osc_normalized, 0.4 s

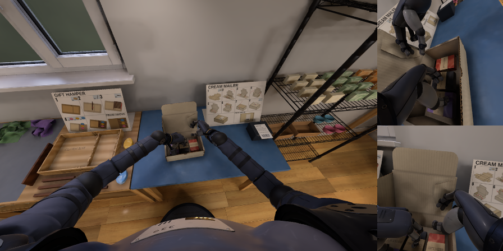R 571 -70 127, 26 56 -79, 96 -9 26, 36, tips 15 21 124, 24 72 126, 7 71 125, -10 40 66, -21 39 60. L 509 17 41, 0 0 -100, -56 83 0, 44, tips 15 -17 125, 24 -76 125, 6 -77 125, -10 -40 66, -21 -39 59. Base. Head -5 52. Camera 120 -7 754, 61 -5 -79, -9 -100 0

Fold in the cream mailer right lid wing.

[-0.224, -0.279, 0.017, -0.061, 0.196, 0.256, 0.22, 0.000, 0.000, 0.000, 0.000, 0.000, 0.000, -0.001, -0.001, -0.005, 0.000, 0.000, 0.000, 0.000, 0.000, 0.000, 0.000, -0.002, 0.010, 0.000, 0.000, 0.000, 0.41, 0.000, 0.000, 0.000, 0.000, 0.000, 0.000, 0.000, 0.000, 0.000, 0.000, 0.000, 0.000, 0.000, 0.000, 0.000, 0.000, 0.000, 0.000, 0.000, 0.000]
